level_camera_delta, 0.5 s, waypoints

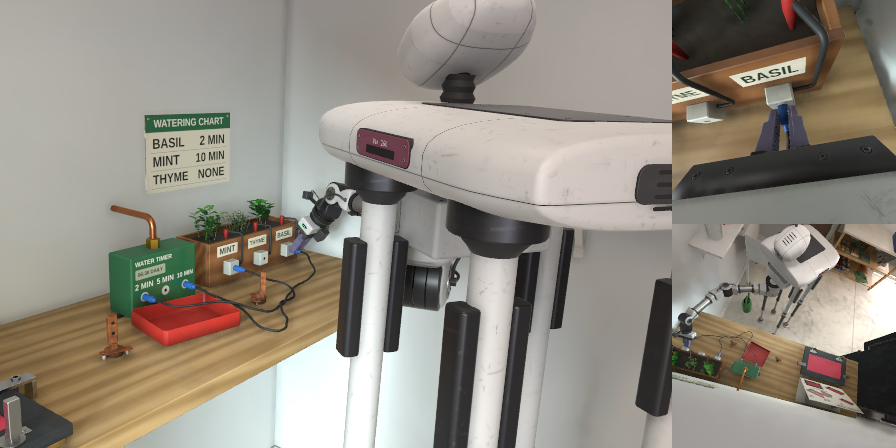R -91 497 1766, -52 78 34, 56 1 83, 13. Base. Camera 554, 1 23 97, 100 -5 0

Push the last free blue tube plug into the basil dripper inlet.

R501499499500500500521 B500500500
